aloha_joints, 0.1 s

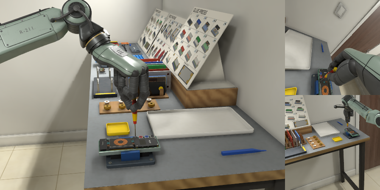R joints 9 6 101 -31 -78 46, 590 -176 138, 5 -8 -100, 55 -83 10, 1, tips 22 44 148, 31 66 150, 8 62 149, -14 50 69. Torso joints 824. Base. Camera 245 -787 425, 49 80 -35, 85 -52 0
[0.157, 0.113, 1.762, -0.539, -1.356, 0.808, 0.01, 0.022, 0.044, 0.148, 0.031, 0.066, 0.150, 0.008, 0.062, 0.149, -0.014, 0.050, 0.069, 0.824, 0.000, 0.000, 0.000]

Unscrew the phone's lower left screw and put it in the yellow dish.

[0.240, 0.058, 1.819, -0.350, -1.210, 0.508, 0.00, 0.023, 0.051, 0.147, 0.030, 0.060, 0.148, 0.008, 0.062, 0.149, -0.014, 0.050, 0.069, 0.824, 0.000, 0.000, 0.000]
